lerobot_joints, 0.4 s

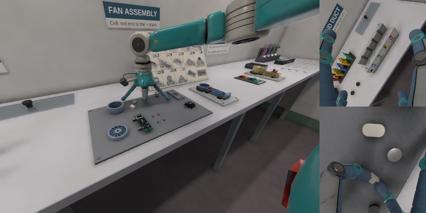R joints 62 48 -66 78 -103 80 -101, 527 -279 5, 0 0 -100, 79 -61 0, 13, tips 0 -13 111, 95 0 110, 0 13 111, -94 0 110. L joints 11 65 62 143 -70 105 -65, 268 372 369, 69 -37 -62, -46 -89 1, 126, tips 0 73 123, 73 0 123, 0 -73 123, -73 0 123. Torso joints 437. Base. Head -38 32. Camera 147 -55 246, 67 -53 -52, -62 -79 0
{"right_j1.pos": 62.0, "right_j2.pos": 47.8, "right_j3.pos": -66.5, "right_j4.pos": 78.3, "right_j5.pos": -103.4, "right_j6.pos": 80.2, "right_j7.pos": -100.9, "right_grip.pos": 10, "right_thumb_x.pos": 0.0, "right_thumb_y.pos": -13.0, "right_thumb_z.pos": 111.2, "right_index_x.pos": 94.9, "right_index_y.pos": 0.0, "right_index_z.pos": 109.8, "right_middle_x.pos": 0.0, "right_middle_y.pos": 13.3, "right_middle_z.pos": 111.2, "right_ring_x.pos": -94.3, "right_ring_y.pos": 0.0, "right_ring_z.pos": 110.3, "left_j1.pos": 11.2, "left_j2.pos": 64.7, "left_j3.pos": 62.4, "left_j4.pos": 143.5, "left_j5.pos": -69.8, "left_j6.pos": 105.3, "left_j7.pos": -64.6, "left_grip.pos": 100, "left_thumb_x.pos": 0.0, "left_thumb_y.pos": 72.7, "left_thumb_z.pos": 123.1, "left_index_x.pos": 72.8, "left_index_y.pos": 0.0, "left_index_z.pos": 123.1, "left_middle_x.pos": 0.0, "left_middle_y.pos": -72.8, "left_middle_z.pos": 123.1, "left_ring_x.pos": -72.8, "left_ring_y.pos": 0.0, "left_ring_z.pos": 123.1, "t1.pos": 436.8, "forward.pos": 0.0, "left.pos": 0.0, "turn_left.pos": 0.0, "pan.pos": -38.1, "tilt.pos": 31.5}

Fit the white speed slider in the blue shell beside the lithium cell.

{"right_j1.pos": 62.0, "right_j2.pos": 47.8, "right_j3.pos": -66.5, "right_j4.pos": 78.3, "right_j5.pos": -103.4, "right_j6.pos": 80.2, "right_j7.pos": -100.9, "right_grip.pos": 0, "right_thumb_x.pos": 0.0, "right_thumb_y.pos": -6.0, "right_thumb_z.pos": 108.7, "right_index_x.pos": 92.9, "right_index_y.pos": 0.0, "right_index_z.pos": 111.2, "right_middle_x.pos": 0.0, "right_middle_y.pos": 4.2, "right_middle_z.pos": 107.9, "right_ring_x.pos": -93.3, "right_ring_y.pos": 0.0, "right_ring_z.pos": 111.2, "left_j1.pos": 11.2, "left_j2.pos": 64.7, "left_j3.pos": 62.4, "left_j4.pos": 143.5, "left_j5.pos": -69.8, "left_j6.pos": 105.3, "left_j7.pos": -64.6, "left_grip.pos": 100, "left_thumb_x.pos": 0.0, "left_thumb_y.pos": 72.7, "left_thumb_z.pos": 123.1, "left_index_x.pos": 72.8, "left_index_y.pos": 0.0, "left_index_z.pos": 123.1, "left_middle_x.pos": 0.0, "left_middle_y.pos": -72.8, "left_middle_z.pos": 123.1, "left_ring_x.pos": -72.8, "left_ring_y.pos": 0.0, "left_ring_z.pos": 123.1, "t1.pos": 436.8, "forward.pos": -0.1, "left.pos": 0.0, "turn_left.pos": 0.0, "pan.pos": -38.1, "tilt.pos": 31.5}
